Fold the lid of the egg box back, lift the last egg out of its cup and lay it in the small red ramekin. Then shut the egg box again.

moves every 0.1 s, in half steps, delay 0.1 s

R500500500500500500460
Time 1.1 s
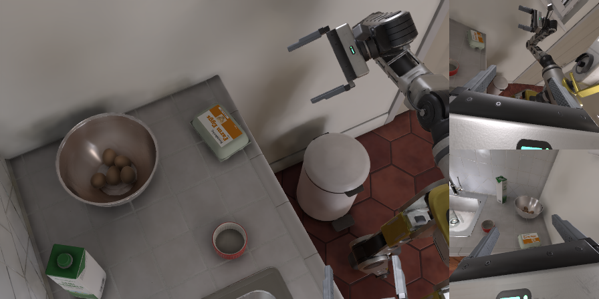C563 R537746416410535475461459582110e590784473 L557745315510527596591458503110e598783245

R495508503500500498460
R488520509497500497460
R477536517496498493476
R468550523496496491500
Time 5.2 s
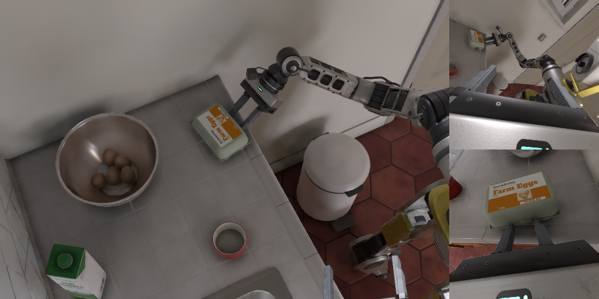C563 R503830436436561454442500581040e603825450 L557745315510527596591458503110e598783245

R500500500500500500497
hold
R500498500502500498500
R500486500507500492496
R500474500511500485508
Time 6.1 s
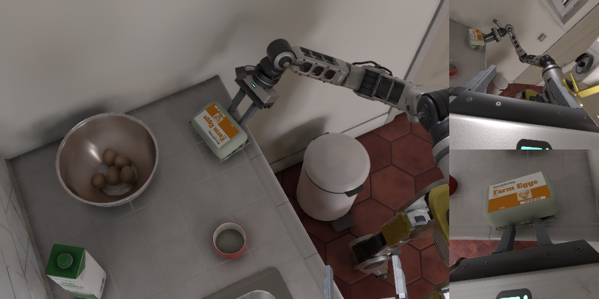C563 R502822436450579464442500581038e595816457 L557745315510527596591458503110e598783245

R492472493520500471500
R490472492520500471500
R488472492519500473500e435440494
R486474493519500473500e435440486
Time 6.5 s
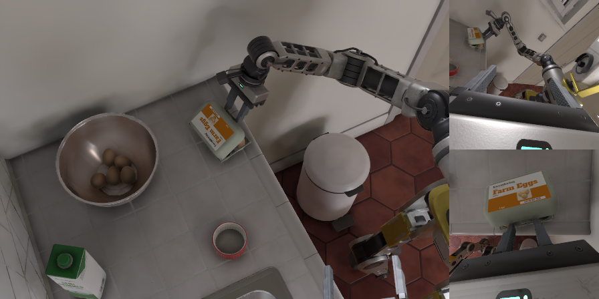C563 R501816435469593478442500581038e580803460 L557745315510527596591458503110e598783245

R486474491521500473500e433444474
R483476489521500473500e435448465
R485478487517500476500e443452464
R487482488512500481500e459456472
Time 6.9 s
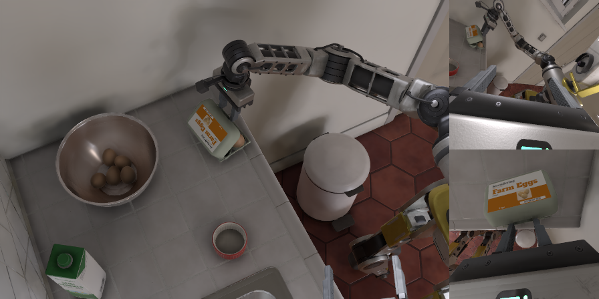C563 R497811433490599493442500582038e566791454 L557745315510527596591458503110e598783245

R492490493506500490500e479472486
R498496498
hold
R500500500500498500500
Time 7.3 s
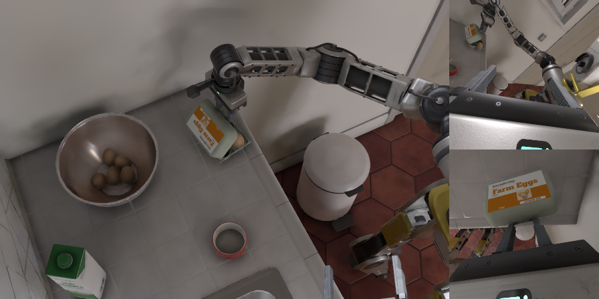C563 R496809432497600498442500582038e561785451 L557745315510527596591458503110e598783245

hold
R500500500500500500500
R500500500500500500510
hold
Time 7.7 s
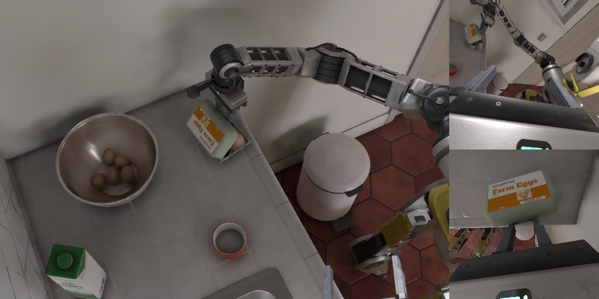C563 R496809432497600498442500581041e561785451 L557745315510527596591458503110e598783245

hold
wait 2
R505506505495500507500e520500524
R508512507491500514500e536498543
R500512500485500518500e538498541
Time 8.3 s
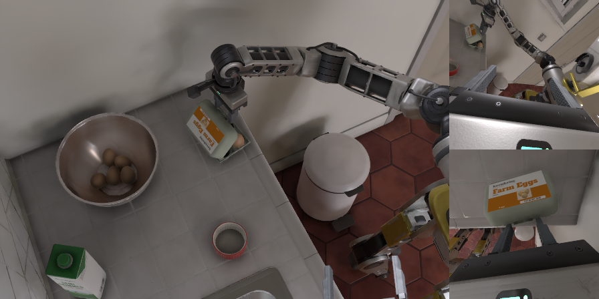C563 R496809432495600497442500581048e562785453 L557745315510527596591458503110e598783245

R487506488484500520500e527496529
R475494481487500517500e508494510
R466484477490500512500
R459480470490500512500
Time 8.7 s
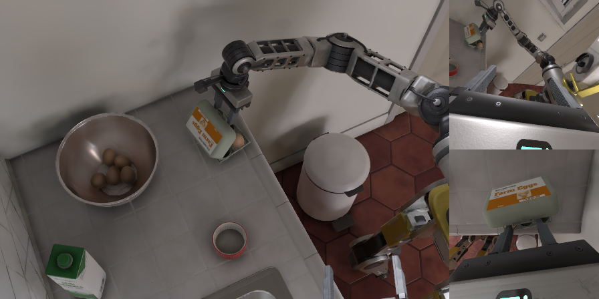C563 R494810430481597487442500581048e568784459 L557745315510527596591458503110e598783245

R454484467489500515500
R454490467489500517500
R454498467491500514500
R456504469490500512500
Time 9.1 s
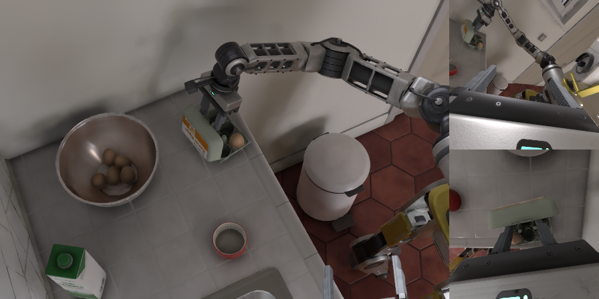C563 R484807423471594479442500581048e563784454 L557745315510527596591458503110e598783245

R461510472492500512500
R469512478494500510500
R478512484495502507506
R498508500497504505500
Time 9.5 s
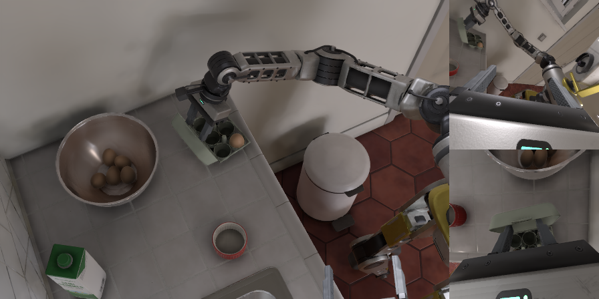C563 R476809417464589474442500581048e560786450 L557745315510527596591458503110e598783245

R520504514500508500500
R537500527502512498500
R548502532501516496500
R553502537503518495500
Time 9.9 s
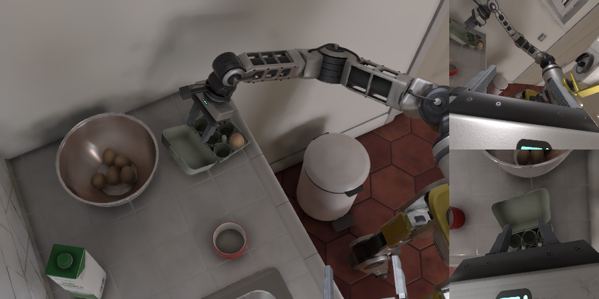C563 R479810419461589476447500585054e564787454 L557745315510527596591458503110e598783245

R556502541503518495500
R554504539501518496500
R547504535501516496500
R534502523501510496500
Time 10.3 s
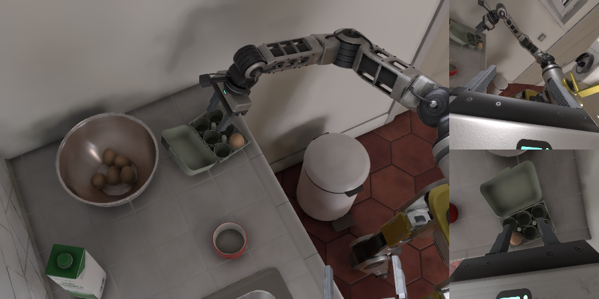C563 R491810428461590483459500591054e575785464 L557745315510527596591458502110e598783245

R521500514502506498500
R512500508500504498500
R505500505500502498500
hold
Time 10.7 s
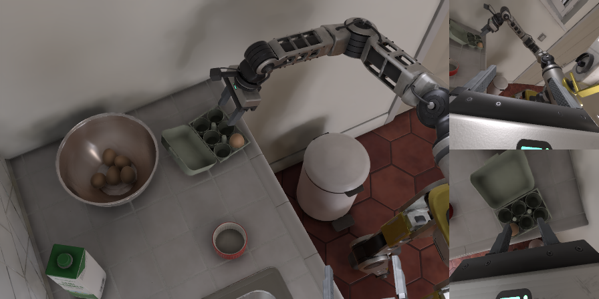C563 R496811432462591486465500594054e580782469 L557745315510527596591458503110e598783245

R500500500
hold
hold
R504508491503506493497
R510518481503514485500
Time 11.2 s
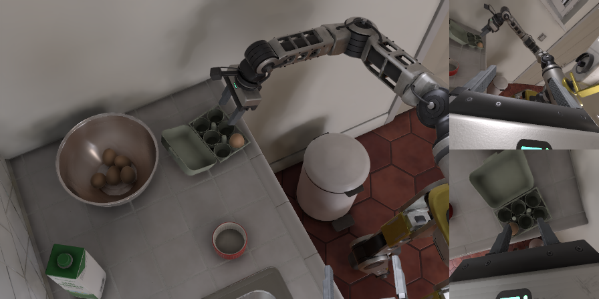C563 R497811432462592486466500594053e580781469 L557745315510527596591458503110e598783245

R512524473504518481497
R516526472505520478500
R518528469507520476500
R516530472505520478500
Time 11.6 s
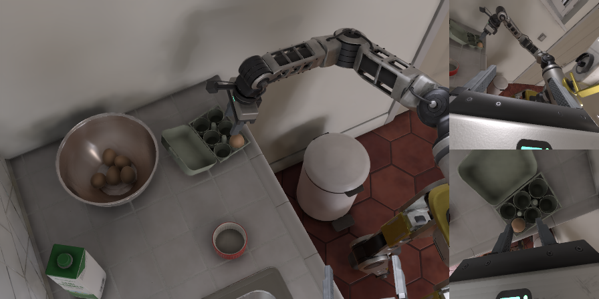C563 R500816426476597494479501598048e574785464 L557745315510527596591458503110e598783245

R510532479505514485500
R505534487502508489500
R503534493
R500530498
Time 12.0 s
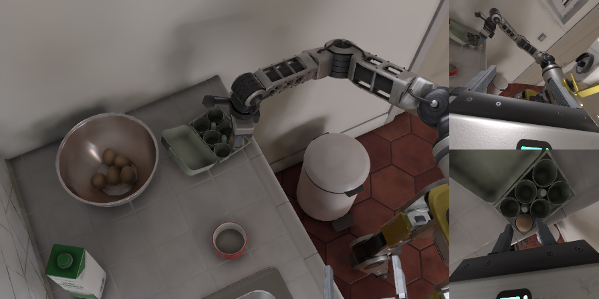C563 R502823422486599498489500599048e569789458 L557745315510527596591458503110e598783245

R498522500500500500500
R500518500
hold
R500502500
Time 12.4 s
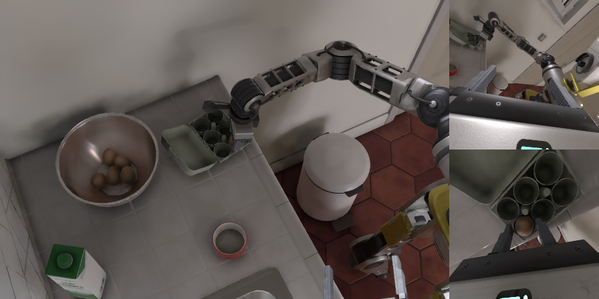C563 R502828422486599498489500599048e570791458 L557745315510527596591458503110e598783245

hold
R500500500500500500497
hold
R500500500500500500497
hold
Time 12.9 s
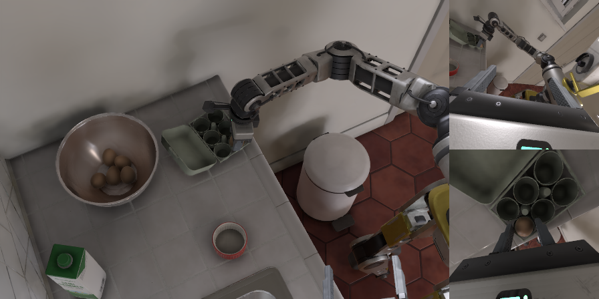C563 R502828422486599498489500599045e570791458 L557745315510527596591458503110e598783245

R500500500500500500497
hold
R500500500500500500497
hold
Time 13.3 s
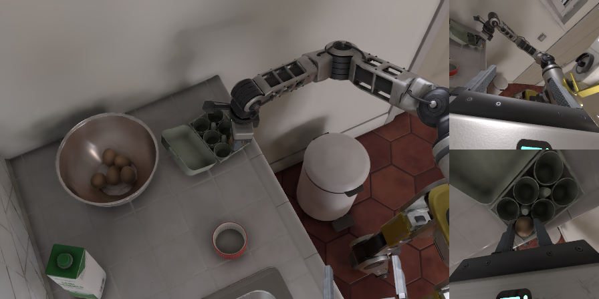C563 R502828422486599498489500599039e570791458 L557745315510527596591458503110e598783245

R500500500500500500497
hold
hold
R500500500500500500496
R500500500500500500509
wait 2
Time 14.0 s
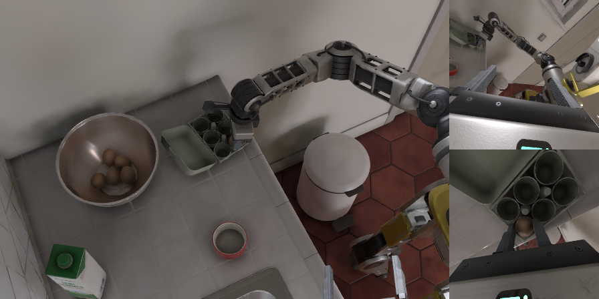C563 R502828422486599498489500599036e570791458 L557745315510527596591458503110e598783245

hold
hold
R500484500
R500468500
R500458500
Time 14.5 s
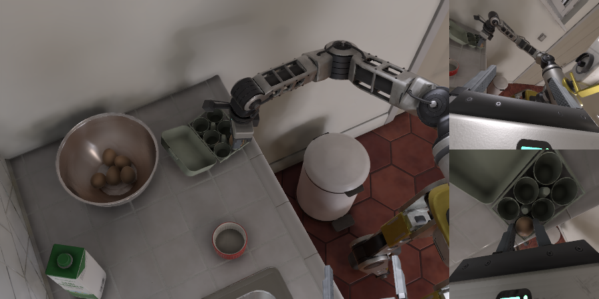C563 R502826422486599498489500599036e570790458 L557745315510527596591458503110e598783245

R500454500
R502444500
R503438497e487472499
R502442479500500502500e485464499
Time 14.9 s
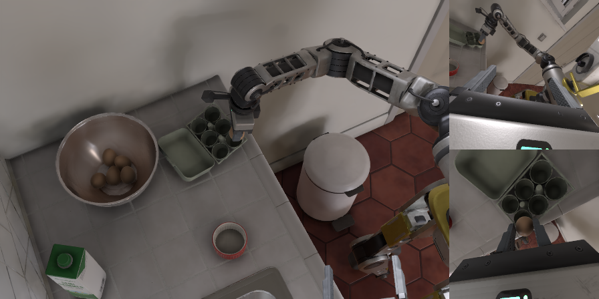C563 R502815422486599498489500599036e568787457 L557745315510527596591458503110e598783245

R499452457499500506500e482464494
R497472429498498511500e478480482
R496492407499496513500
R494500397499496513500
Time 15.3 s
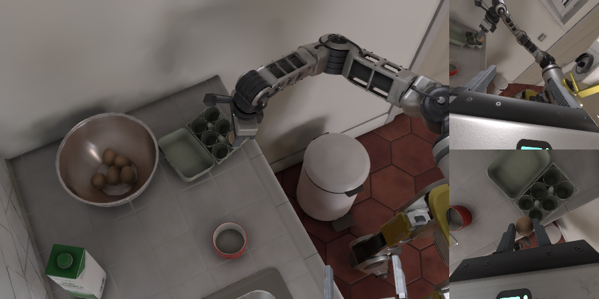C563 R502806410480598498488500599036e563780455 L558745315510527596591458503110e598783245

R493500395497498513500
R493500395497498515500
R493500395497498515500
R494502397497498515500
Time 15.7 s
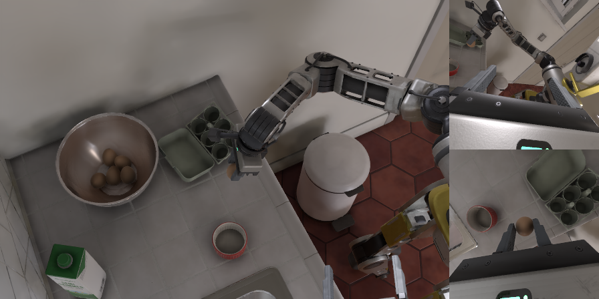C563 R500806386470595496486500599036e555783444 L557745315510527596591458503110e598783245

R492502399497496513500
R494502409498496511500
R497508421498498509500
R497516433499500506500
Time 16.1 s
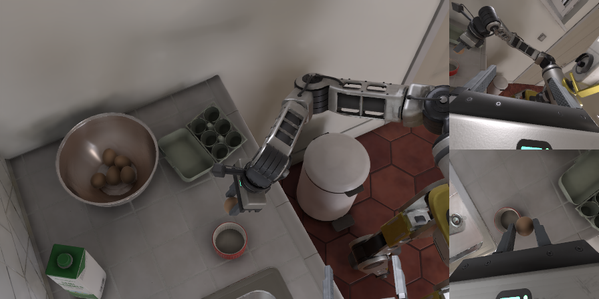C563 R499807365462592494484500599036e549785430 L557745315510527596591458503110e598783245

R498522443
R499520457
R499514469
R499508486
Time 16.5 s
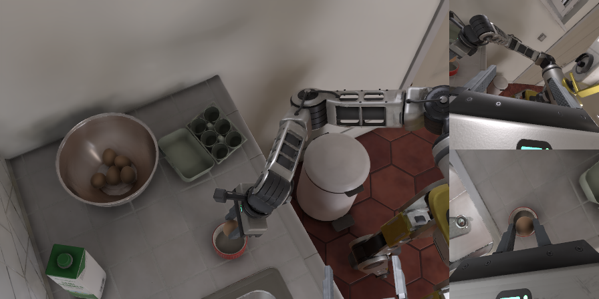C563 R498811354460592494484500599036e547786420 L557745315510527596591458503110e598783245

R499502496
hold
hold
R498516500
R496536499
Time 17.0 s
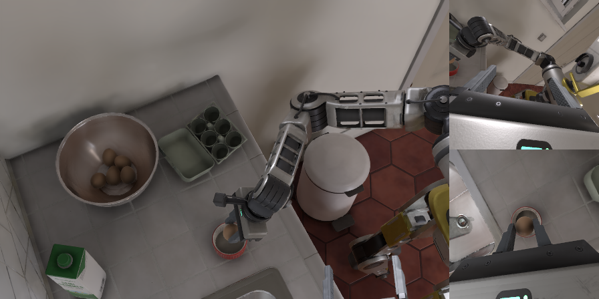C563 R498812352460592494484500599036e547787418 L557745315510527596591458503110e598783245

R494548499
R492550500
R494540499
R498528498
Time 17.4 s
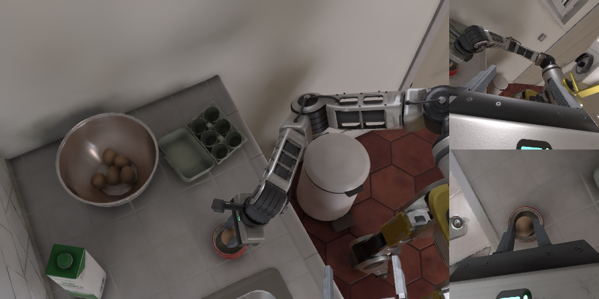C563 R497821352460592494484500599036e548791419 L557745315510527596591458503110e598783245

R500522500
R500518500
hold
R500502500500500500510
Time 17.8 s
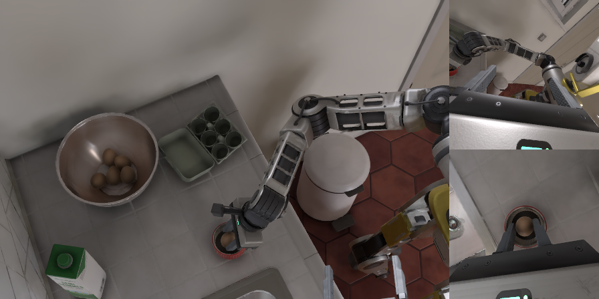C563 R497827352460592494484500599036e549793419 L557745315510527596591458503110e598783245

hold
hold
hold
hold
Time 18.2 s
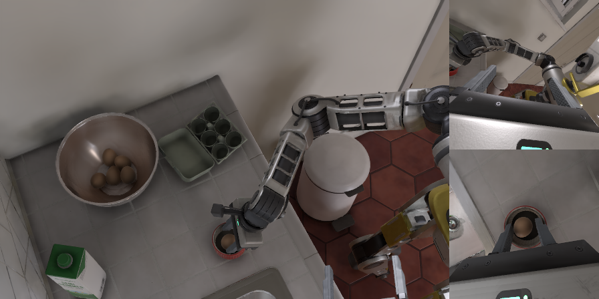C563 R496827352460592494484500599046e549793419 L557745315510527596591458503110e598783245

hold
hold
R502484500
R504466501
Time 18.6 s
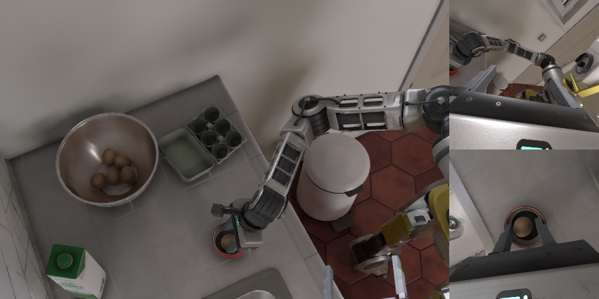C563 R497827352460592494484500599046e549793419 L557745315510527596591458503110e598783245

R506450501
R505446503500500502540
R500442510507496505540
R496446519514494507540
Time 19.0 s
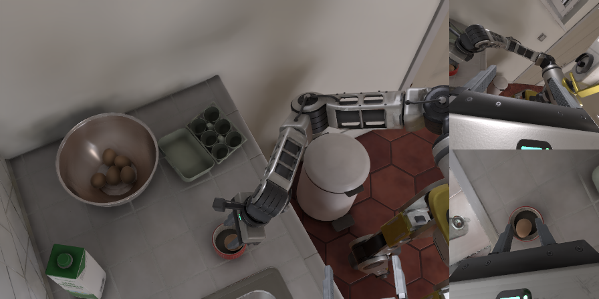C563 R498817352460591494484500599046e547789419 L557745315510527596591458503110e598783245

R486466530523492509540
R478486538529490512540
R474494541532488513531
R474496541532488515500e497470515
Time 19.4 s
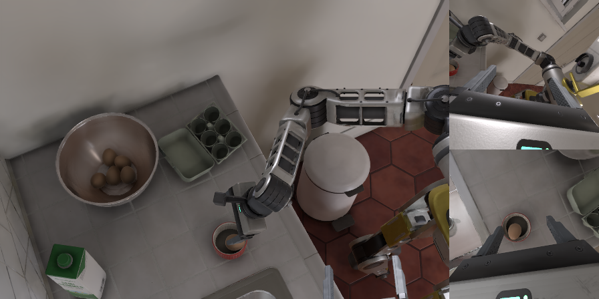C563 R495809359453588506479482596088e546783419 L557745315510527596591458503110e598783245

R474496541532488515500e497468515
R474496541530488516500
R476496538530488516500
R476496538532488513500e502474516
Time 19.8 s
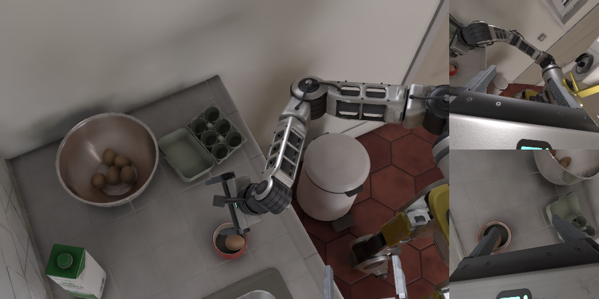C563 R489808368442579521473457586110e546778423 L557745315510527596591458503110e598783245

R476496538532488513500e502472516
R474494539532488515500e501478514
R474496539532488515500e501474512
R473494537530488516500e503478516
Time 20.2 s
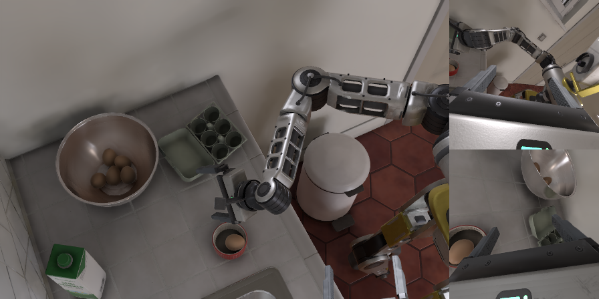C563 R484808376431565533472434570110e546773426 L558745315510527596591458503110e598783245

R476494538530490514500e506488517
R477498536530488514500e502486510
R473508535532488515500e502478510
R471518535530488514500e500480502 Le498502500
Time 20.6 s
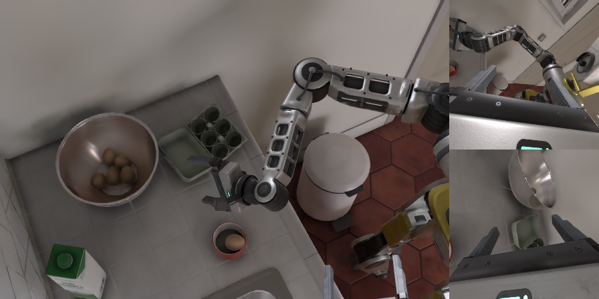C563 R478807385421547540475417550110e547768429 L558745315510527596591458503110e598783245

R474534530523492511500e497498497
R478550521518494508500e495510489
R484548512513494505500e494506483
R490534508507496505500e495506485
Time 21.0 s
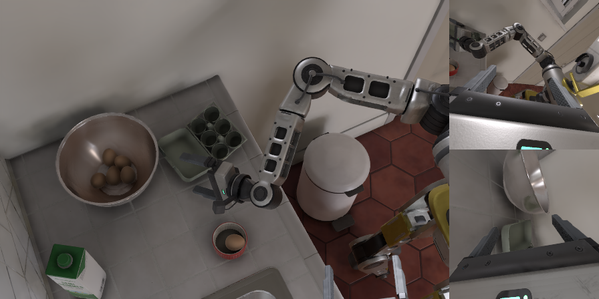C563 R472814391415532542480407531110e546767428 L557745315510527596591458503110e598783245

R495516505e499506494
hold
hold
hold
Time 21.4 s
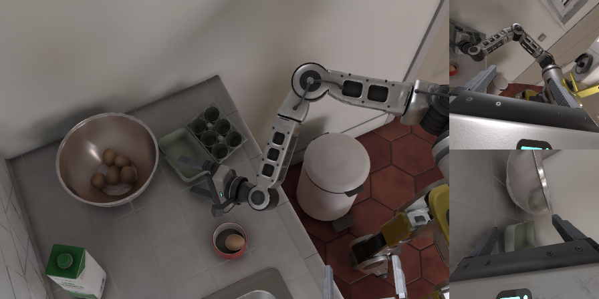C563 R470818392414529541482406528110e546768426 L557745315510527596591458503110e598783245

hold
R492508508
R481514515500498500500
R479512517
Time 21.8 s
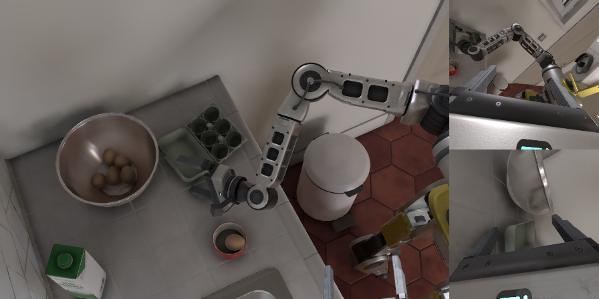C563 R469820393414529541481406528110e546768427 L557745315510527596591458503110e598783245

R481506516
R483502514
R486498511
R492488508
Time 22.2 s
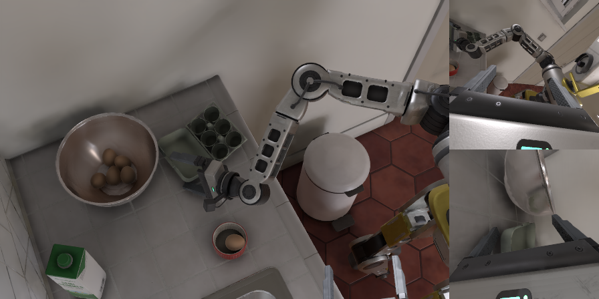C563 R465821397413529541481406528110e546769427 L557745315510527596591458503110e598783245

R498476502
R504470501500502502500
R505468503503504503500
R505470503503504503500
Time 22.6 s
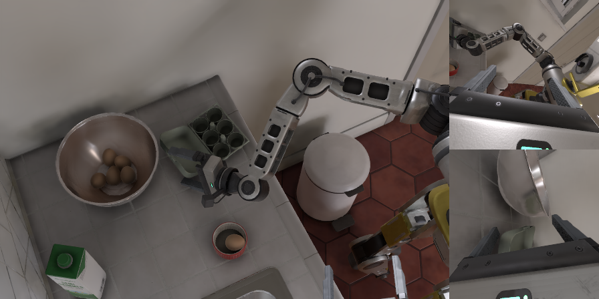C563 R465815398414528542483405527110e547767429 L557745315510527596591458503110e598783245

R505468503503506503500
R507468503501506504500
R509468502501506504500
R510468506503506505500
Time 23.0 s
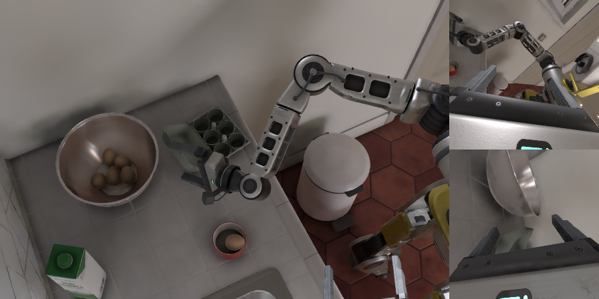C563 R466809398415525545486405527110e547765429 L557745315510527596591458503110e598783245

R510468508503506505500
R514470509503506503500
R517470511503504503500
R517472511
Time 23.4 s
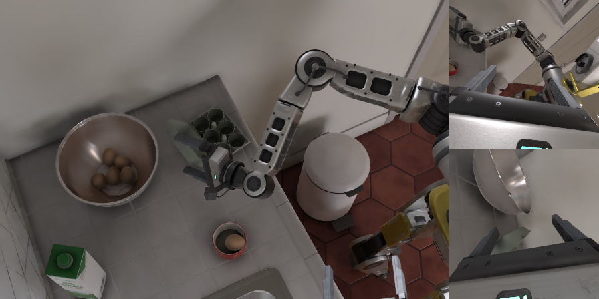C563 R469802400416521550490404525110e547762430 L557745315510527596591458503110e598783245

R517474513500502502500
R520474514501502504500
R521476514
R524478517502500502500
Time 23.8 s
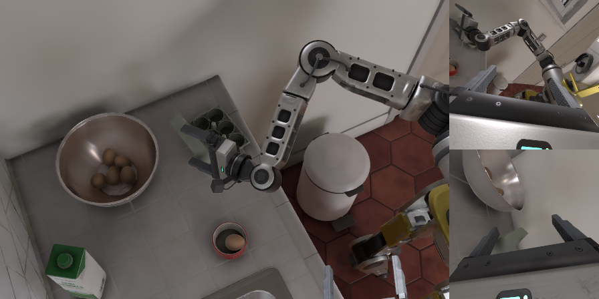C563 R473796403416519550493403524110e549759435 L557745315510527596591458503110e598783245

R527480519502500502500e514484526
R529482522503500503500e513486524
R532484524
R534490525501500504500
